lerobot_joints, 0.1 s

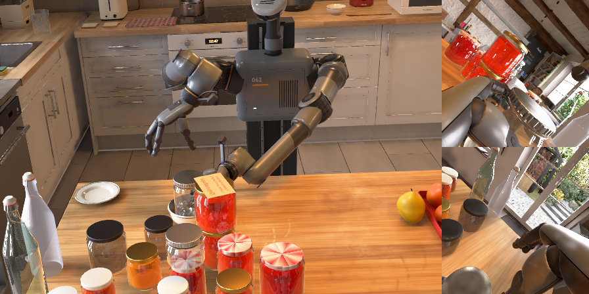R joints 97 51 -60 45 -134 106 -102, 713 -331 222, 8 -3 -100, 25 -97 5, 95, tips 17 -10 122, 28 99 126, 6 104 125, -18 104 121. L joints 89 1 -105 35 -25 -26 -138, 742 -287 106, 38 -92 -13, -92 -37 -10, 80, tips 17 2 124, 28 -95 125, 6 -95 124, -17 -92 121. Torso joints 564. Camera 2185 -159 910, -91 -2 -42, 0 100 -4
{"right_j1.pos": 96.7, "right_j2.pos": 50.6, "right_j3.pos": -60.3, "right_j4.pos": 45.2, "right_j5.pos": -134.1, "right_j6.pos": 105.7, "right_j7.pos": -101.9, "right_grip.pos": 99, "right_thumb_x.pos": 16.9, "right_thumb_y.pos": -10.0, "right_thumb_z.pos": 122.4, "right_index_x.pos": 28.4, "right_index_y.pos": 99.2, "right_index_z.pos": 125.6, "right_middle_x.pos": 5.6, "right_middle_y.pos": 104.5, "right_middle_z.pos": 124.8, "right_ring_x.pos": -17.7, "right_ring_y.pos": 103.9, "right_ring_z.pos": 121.1, "left_j1.pos": 89.3, "left_j2.pos": 0.6, "left_j3.pos": -104.9, "left_j4.pos": 35.0, "left_j5.pos": -24.6, "left_j6.pos": -25.6, "left_j7.pos": -137.5, "left_grip.pos": 84, "left_thumb_x.pos": 16.8, "left_thumb_y.pos": 2.2, "left_thumb_z.pos": 123.8, "left_index_x.pos": 28.0, "left_index_y.pos": -94.7, "left_index_z.pos": 124.8, "left_middle_x.pos": 5.6, "left_middle_y.pos": -94.5, "left_middle_z.pos": 124.5, "left_ring_x.pos": -16.6, "left_ring_y.pos": -92.1, "left_ring_z.pos": 120.8, "t1.pos": 564.4}

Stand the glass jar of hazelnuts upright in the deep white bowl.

{"right_j1.pos": 99.0, "right_j2.pos": 43.0, "right_j3.pos": -60.8, "right_j4.pos": 35.0, "right_j5.pos": -134.8, "right_j6.pos": 105.7, "right_j7.pos": -104.3, "right_grip.pos": 100, "right_thumb_x.pos": 16.9, "right_thumb_y.pos": -10.3, "right_thumb_z.pos": 123.6, "right_index_x.pos": 28.9, "right_index_y.pos": 103.1, "right_index_z.pos": 124.0, "right_middle_x.pos": 5.6, "right_middle_y.pos": 105.0, "right_middle_z.pos": 124.6, "right_ring_x.pos": -18.0, "right_ring_y.pos": 103.8, "right_ring_z.pos": 121.1, "left_j1.pos": 89.0, "left_j2.pos": 0.9, "left_j3.pos": -105.0, "left_j4.pos": 35.7, "left_j5.pos": -25.1, "left_j6.pos": -26.3, "left_j7.pos": -137.3, "left_grip.pos": 68, "left_thumb_x.pos": 22.2, "left_thumb_y.pos": -39.8, "left_thumb_z.pos": 120.6, "left_index_x.pos": 26.0, "left_index_y.pos": -71.3, "left_index_z.pos": 125.0, "left_middle_x.pos": 5.6, "left_middle_y.pos": -83.2, "left_middle_z.pos": 124.2, "left_ring_x.pos": -16.6, "left_ring_y.pos": -85.5, "left_ring_z.pos": 121.0, "t1.pos": 564.7}
